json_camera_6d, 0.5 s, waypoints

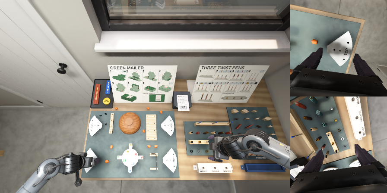R 359 280 731, 0 36 93, -17 92 -36, 94. L -330 376 791, 0 36 93, -100 -1 1, 94. Base. Head 0 69. Camera 1813, 0 -36 -93
{"right": {"position": [0.359, 0.280, 0.731], "rotation": [0.985, 0.161, -0.063, -0.173, 0.918, -0.356], "gripper": 0.094}, "left": {"position": [-0.330, 0.376, 0.791], "rotation": [-0.013, 0.931, -0.364, -1.000, -0.010, 0.008], "gripper": 0.094}, "base": [0.000, 0.000, 0.000], "head": [0.001, 1.200]}

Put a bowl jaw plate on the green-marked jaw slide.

{"right": {"position": [0.359, 0.280, 0.731], "rotation": [0.985, 0.161, -0.063, -0.173, 0.918, -0.356], "gripper": 0.094}, "left": {"position": [-0.333, 0.388, 0.819], "rotation": [0.001, 0.932, -0.363, -1.000, 0.001, 0.001], "gripper": 0.094}, "base": [0.000, 0.000, 0.000], "head": [0.001, 1.200]}
